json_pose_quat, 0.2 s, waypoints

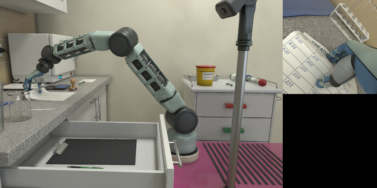R 1031 -119 936, -1 0 -100, 99 16 -1, 51, tips 13 6 106, 18 71 107, 3 69 107, -10 72 103, -26 69 93. Camera 421 1038 1166, 4 -98 -20, -100 -4 1
{"arm": {"position": [1.031, -0.119, 0.936], "rotation": [0.003, -0.647, -0.763, 0.003], "gripper": 0.051, "thumb": [0.013, 0.006, 0.106], "index": [0.018, 0.071, 0.107], "middle": [0.003, 0.069, 0.107], "ring": [-0.010, 0.072, 0.103], "little": [-0.026, 0.069, 0.093]}}

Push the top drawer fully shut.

{"arm": {"position": [1.030, -0.118, 0.945], "gripper": 0.070, "thumb": [0.013, -0.002, 0.105], "index": [0.018, 0.080, 0.105], "middle": [0.003, 0.081, 0.105], "ring": [-0.010, 0.081, 0.103], "little": [-0.024, 0.080, 0.089]}}
